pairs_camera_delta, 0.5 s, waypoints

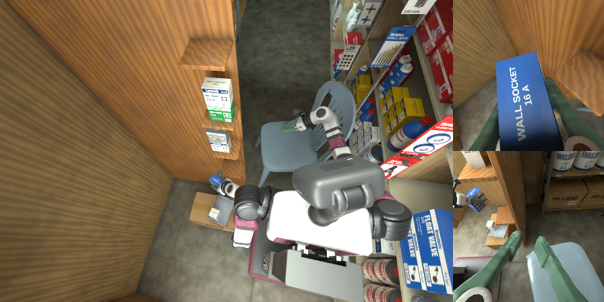R 305 -121 1100, -66 21 72, 41 -70 58, 22. L -51 187 1223, -44 -6 90, 66 -70 28, 49. Camera 1888, -11 -46 -88

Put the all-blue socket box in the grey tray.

R: position x=+0 y=+0 z=+0 | L: position x=-27 y=+21 z=-13 rotation rx=-2.0 ry=-5.4 rz=-9.5 grip=-2
